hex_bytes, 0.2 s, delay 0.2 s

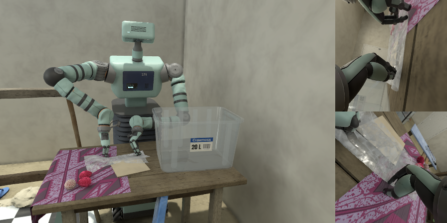R -302 493 1047, -15 97 19, 26 22 -94, 7, tips 12 25 104, 13 53 105, 5 36 63. L -141 495 1073, 38 80 -46, 32 35 88, 0, tips 12 -39 104, 19 -40 105, 3 -39 105. Camera 1109, 0 24 97, 100 -2 0

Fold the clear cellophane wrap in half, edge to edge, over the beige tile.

800800800800800800E3E8008008008008008008008008007ED7F77EA800800800FFF800800800800800800800800800
